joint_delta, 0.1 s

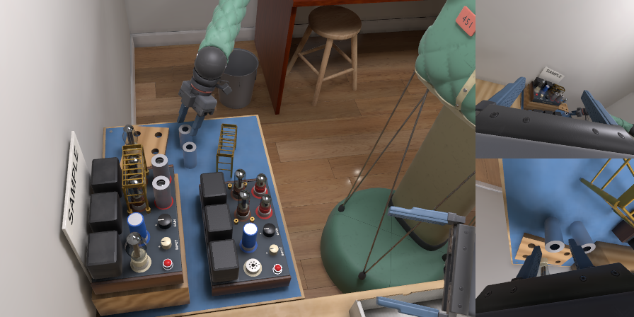R joints 58 62 -78 110 -127 60 42, 758 -339 90, 41 9 -91, -21 98 0, 54. L joints -33 99 30 122 6 5 -69, 735 369 518, 74 -66 -12, -57 -71 40, 110. Torso joints 783. Base. Camera 1064 508 1061, -31 -54 -78, -89 45 4

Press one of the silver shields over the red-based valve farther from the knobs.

R488482491473480482504500 L503500497501499500501500
